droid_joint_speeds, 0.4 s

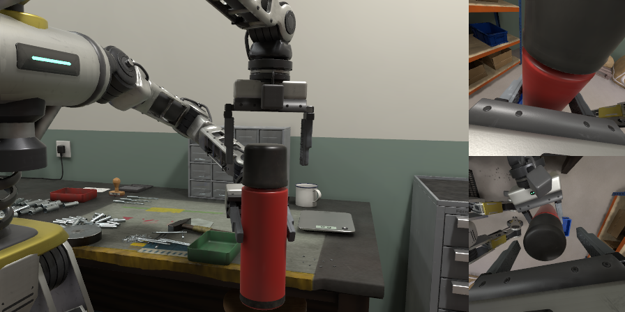R joints 120 -19 -114 65 -49 76 143, 389 156 1036, -1 -1 -100, 94 34 -1, 110. L joints 25 72 -57 116 -38 22 91, 390 147 912, 37 -86 -34, -92 -40 0, 74. Torso joints 424. Camera 520 -464 1112, -28 95 -12, 96 29 1

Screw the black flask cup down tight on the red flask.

[0.15, 0.02, 0.21, -0.19, 0.05, 0.32, -0.39, 0.00, -0.34, 0.17, 0.23, 0.12, 0.30, -0.14, -0.29, 0.43, 0.000]
